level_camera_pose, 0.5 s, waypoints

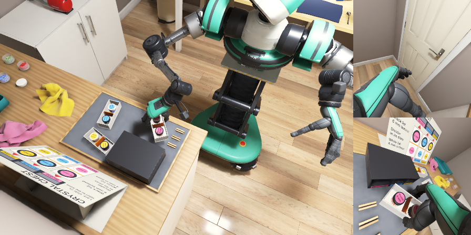R -83 894 533, -2 100 7, -96 0 -28, 53, tips 15 13 124, 23 81 125, 6 81 125, -10 43 56, -22 42 51. L 408 682 314, -63 65 -42, -66 -17 73, 96, tips 15 12 123, 21 -106 124, 4 -106 125, -13 -107 122, -28 -104 102. Base. Camera 976, 0 85 53, 100 0 0
R479724383498600507404500472053t500500500i500500500m500500500r500500500l500500500 L602670328437565458434483573096t500500500i500500500m500500500r500500500l500500500 B500500500

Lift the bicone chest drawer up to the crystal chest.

R489723381503599510405499532038t501515498i500492499m501492498
